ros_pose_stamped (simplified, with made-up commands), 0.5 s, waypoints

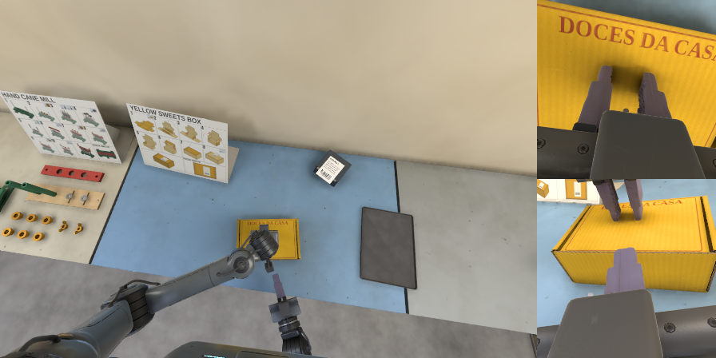R 167 -26 120, 91 37 -17, 37 -93 0, 0. L 314 31 99, 26 3 -97, 12 -99 0, 30. Base. Camera 216 6 944, 36 4 -93, 10 -99 0
right_pose: {position: {x: 0.1668, y: -0.0259, z: 0.1199}, orientation: {x: -0.753, y: -0.145, z: -0.630, w: 0.124}}
right_gripper: {position: 0.0000}
left_pose: {position: {x: 0.3138, y: 0.0309, z: 0.0988}, orientation: {x: -0.990, y: -0.059, z: -0.129, w: 0.008}}
left_gripper: {position: 0.0299}
base: {forward: 0.0000, left: 0.0000, turn_left: 0.000}

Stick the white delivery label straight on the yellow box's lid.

right_pose: {position: {x: 0.2001, y: -0.1461, z: 0.1273}, orientation: {x: -0.792, y: -0.216, z: -0.569, w: -0.042}}
right_gripper: {position: 0.0300}
left_pose: {position: {x: 0.3197, y: 0.1142, z: 0.1276}, orientation: {x: -0.990, y: -0.059, z: -0.131, w: 0.008}}
left_gripper: {position: 0.0359}
